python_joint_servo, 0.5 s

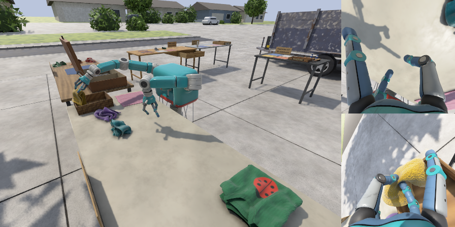R joints 104 45 -95 48 -94 41 35, 800 -287 179, 79 0 -62, -62 1 -79, 4, tips 0 -8 122, 76 0 122, 0 10 121, -76 0 122. L joints 105 76 -88 105 -67 90 48, 445 307 117, -10 0 -100, 100 -1 -10, 37, tips 0 25 123, 94 0 110, 0 -25 123, -96 0 108. Torso joints 299. Base. Camera 892 1174 640, -50 -72 -49, -82 58 -1
right.servo_j([1.822, 0.783, -1.663, 0.829, -1.639, 0.722, 0.610])
right.gripper.move(0.004)
right.move_thumb(0.000, -0.008, 0.122)
right.move_index(0.076, 0.000, 0.122)
right.move_middle(0.000, 0.010, 0.121)
right.move_ring(-0.076, 0.000, 0.122)
left.servo_j([1.837, 1.334, -1.537, 1.827, -1.170, 1.568, 0.834])
left.gripper.move(0.037)
left.move_thumb(0.000, 0.025, 0.123)
left.move_index(0.094, 0.000, 0.110)
left.move_middle(0.000, -0.025, 0.123)
left.move_ring(-0.096, 0.000, 0.108)
torso.move(0.299)
base.move(0.000, 0.000, 0.000)

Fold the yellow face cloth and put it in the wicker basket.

right.servo_j([1.838, 0.871, -1.759, 1.045, -1.688, 0.706, 0.773])
right.gripper.move(0.000)
right.move_thumb(0.000, 0.007, 0.112)
right.move_index(0.075, 0.000, 0.122)
right.move_middle(0.000, -0.008, 0.109)
left.servo_j([1.841, 1.334, -1.535, 1.826, -1.168, 1.572, 0.835])
left.move_index(0.096, 0.000, 0.108)
left.move_middle(0.000, -0.026, 0.123)
torso.move(0.297)
